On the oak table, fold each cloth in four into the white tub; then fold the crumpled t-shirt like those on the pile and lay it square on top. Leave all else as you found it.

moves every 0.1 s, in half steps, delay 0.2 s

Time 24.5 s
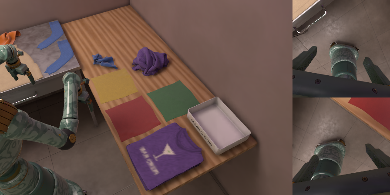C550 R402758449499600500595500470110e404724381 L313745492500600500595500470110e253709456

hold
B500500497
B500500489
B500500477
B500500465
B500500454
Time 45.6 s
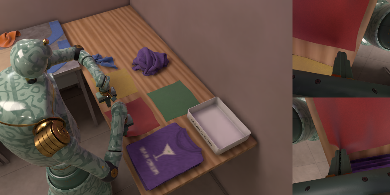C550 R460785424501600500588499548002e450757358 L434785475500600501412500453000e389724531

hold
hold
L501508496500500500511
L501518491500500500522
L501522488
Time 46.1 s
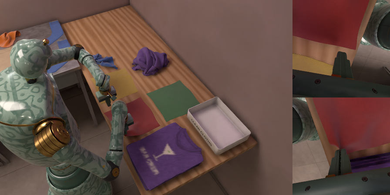C550 R460784424501600500588500548002e451757358 L434784475500600500412500453000e389724531

L499520487500500500511
L500518490
L500520490500500500511
L500520490
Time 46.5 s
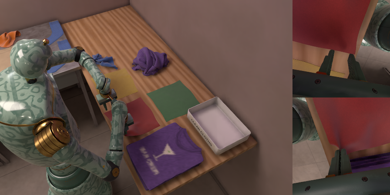C550 R460784424501600500588500548002e451757358 L434788472500600500412500452033e390726529

L500520490
L500516493
L500514497
L500512500
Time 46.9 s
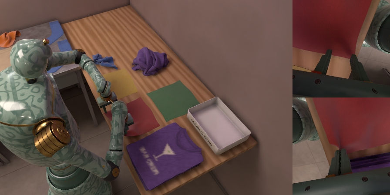C550 R460784424501600500588500548002e451757358 L434793470499600500412500452044e390729527

L500512500
L500512500
L498512499
hold
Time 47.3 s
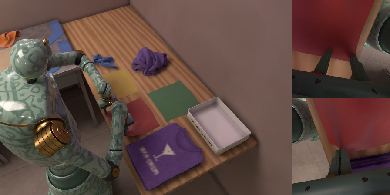C550 R460784424501600500588500548002e451757358 L434795470499600501412500452044e390731526

hold
hold
L498504499500500500493
hold
hold
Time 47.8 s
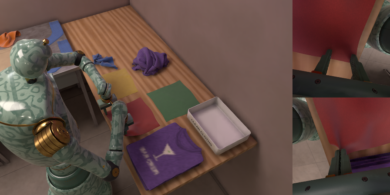C550 R460784424501600500588500548002e451757358 L434796470500600501412500452044e390731526

hold
L500504500500500500495
hold
hold
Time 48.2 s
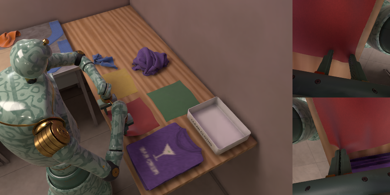C550 R460784424501600500588500548002e451757358 L434796470500600501412500453032e390731526

hold
L497504500500500500494
hold
hold
hold
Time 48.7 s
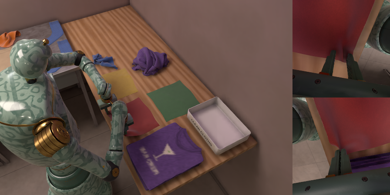C550 R460784424501600500588500548002e451757358 L434796470500600500412500453026e390731526

L499504502500500500494
hold
hold
hold
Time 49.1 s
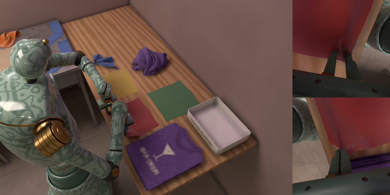C550 R460784424501600500588500548002e451757358 L434796470500600500412500453021e390731526

L500504500500500500495
hold
hold
hold
L499504502500500500494
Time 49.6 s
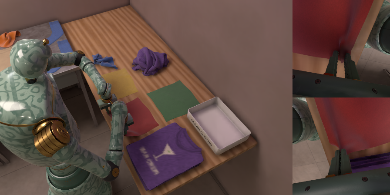C550 R460784424501600500588500548002e451757358 L434796470500600500412500453016e390731526

hold
hold
hold
L497504500500500500497
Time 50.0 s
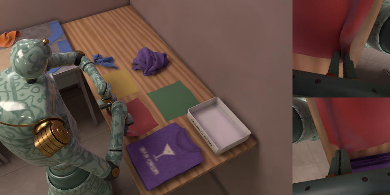C550 R460784424501600500588500548002e451757358 L434796470500600500412500453010e390731526

hold
hold
hold
L499504502500500500495
hold
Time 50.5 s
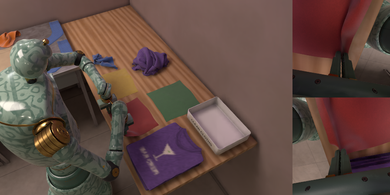C550 R460784424501600500588500548002e451757358 L434796470500600500412500453005e389732526

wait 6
L500492500
L502478501
L502470501
L502468501
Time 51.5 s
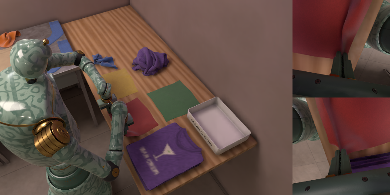C550 R460784424501600500588500548002e451757358 L434796470500600500412500453002e390731526

L502470501e507488505
L503468502e507488505
L502470501
L502470501
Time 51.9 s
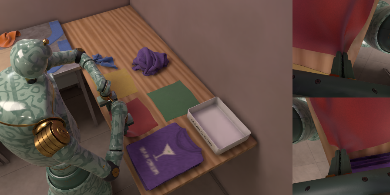C550 R460784424501600500588500548002e451757358 L435789471500600500412500453002e391728528

L500482500
hold
hold
hold
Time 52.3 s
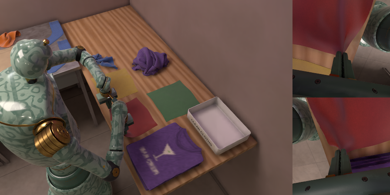C550 R460784424501600500588500548002e451757358 L435784471500600500412500453002e392725529

R503484502 L506484502
R511470505 L509470504
R514464508 L511464505
R513464506 L511464505
R511462505 L511464505
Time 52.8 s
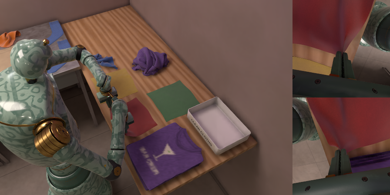C550 R461782424501600500588499548002e454755359 L436782471500600500412500453002e393723529

R513462506502500501500 L513464506
R519468511 L518468510502500501500
R524470514 L524470512
R526472516 L527472514
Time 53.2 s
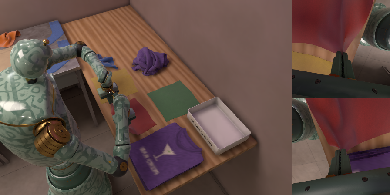C550 R464773426501600500588499548002e462748360 L439773473500600500412500453002e395717530

R527472514 L526472516
R527470514 L527470517
R527472514 L529474515
R530484516499500502500 L531484515499500502500
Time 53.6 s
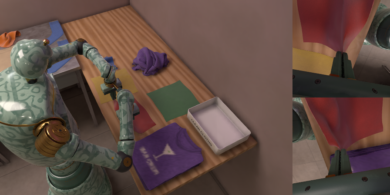C550 R469767429500600500588500548002e467742364 L444767476499600501412500453002e398713530

R535496520498500506500 L535496517497500505500
R537502521497500508500 L537502521497500505500
R538504519497500505500 L538504522497500505500
R537504521497500505500 L538502519497500505500
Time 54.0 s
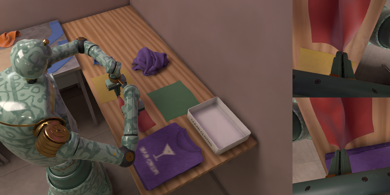C550 R476764433498600499588502548002e470738368 L451764479497600499412497453002e400710529

R533502519497500505500 L535502517497500505500e515508481
R522500510 L521502512498500503500
R508498503 L507500505
hold
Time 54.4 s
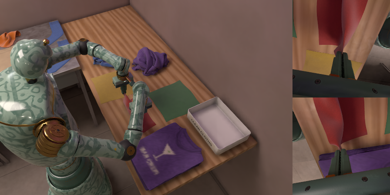C550 R484765437493600496588508548002e471735374 L459765483493600497412492453002e403711526

L498498499
hold
hold
hold
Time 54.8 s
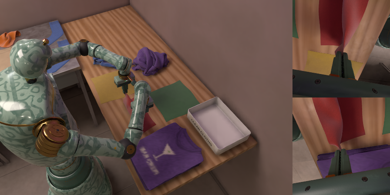C550 R485765438493600496588508548002e471735375 L460765484493600496412492453002e403711525

hold
R508508503499500504500 L505508503500500503500
R518518505498500506500 L510518510498500506500
R523524509497500505500 L514524512497500505500
R523524509498500503500 L514524512497500505500
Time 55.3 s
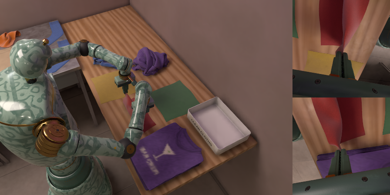C550 R486766438491599496587510548002e471735375 L461766485491600496412490453002e404712525

R521522508498500503500 L512522511498500503500
R520522507497500505500 L513520509498500503500
R521522508497500505500e488506528 L515522510498500503500
R521522508498500503500e485508531 L514524512498500506500
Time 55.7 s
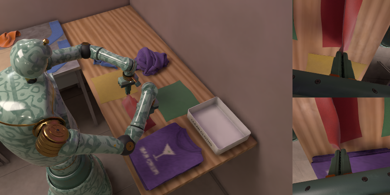C550 R490771440488599494587514547002e469736379 L463771487488599494413486453002e405714522

R515526506498500503500e485508529 L510526510498500506500
R513528506497500505500e484504530 L508528506497498505500
R511530505497500505500e483506532 L508530503498498503500
R511530505497500505500e481504533 L508530506498500503500
